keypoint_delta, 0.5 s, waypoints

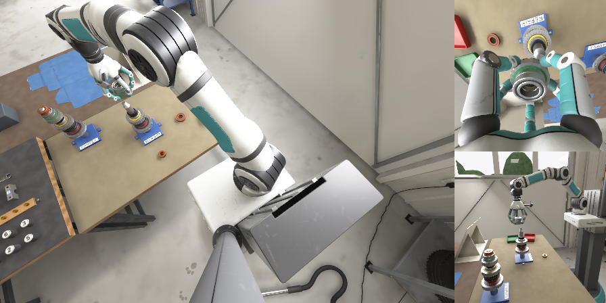R -444 544 507, 0 100 1, -85 0 52, 63, tips 0 -40 147, 37 -12 147, 23 32 146, -23 32 146, -38 -12 146. Base. Camera 1644, 0 92 38, 100 0 0

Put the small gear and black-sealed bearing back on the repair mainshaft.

R490514471487499507512499491t500518494i477506491m487481491r513480491l524505491
